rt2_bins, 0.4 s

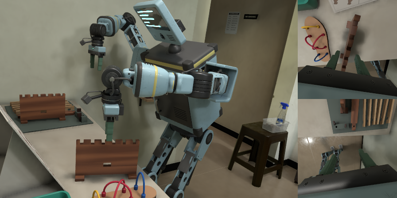R 341 -375 301, 2 0 -100, -1 -100 0, 69. L 638 199 173, 0 0 -100, -51 -86 0, 47. Base. Camera 1124 865 546, -68 -68 -27, -72 68 10

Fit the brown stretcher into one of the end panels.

0 141 88 121 132 105 107 95 128 128 128 128 128 128 146 128 128 128
